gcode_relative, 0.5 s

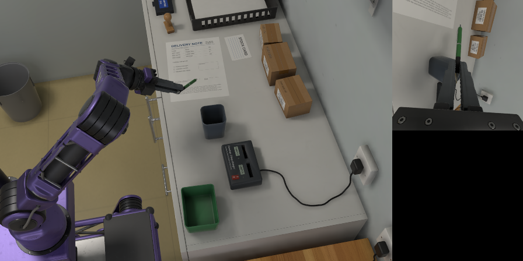R 462 360 164, 81 7 -59, 59 4 81, 8. Camera 421 -560 1284, 5 56 -83, 98 -17 -5

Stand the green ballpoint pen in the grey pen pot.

G91 G1 X24.3 Y-39.0 Z38.1 A-35.2 B2.6 C32.0 S0.2
